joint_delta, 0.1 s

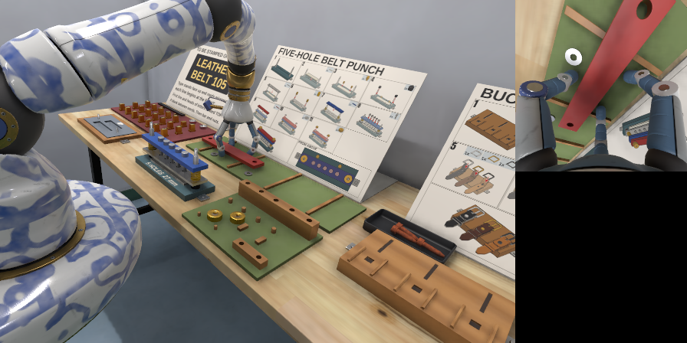R joints 2 63 44 67 -43 66 42, 615 202 23, 0 1 -100, 100 0 0, 75, tips 0 -46 147, 39 23 147, -40 22 147. Torso joints 497. Base. Camera 29 -448 386, 66 61 -44, 72 -69 10

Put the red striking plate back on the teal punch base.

R500500501500499500495488t500508500i493495500m508496500 B500500500
